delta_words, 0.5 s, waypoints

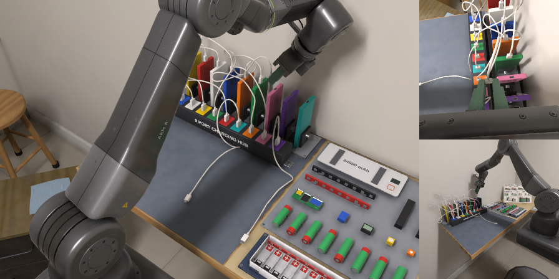R 158 608 900, -43 85 32, 63 3 77, 11. Base. Camera 836, -1 67 74, 100 2 0

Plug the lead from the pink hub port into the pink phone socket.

R right 24 down 39 away 45 tipaway 3 ccw 1 tipleft 1 close 11 B500500499
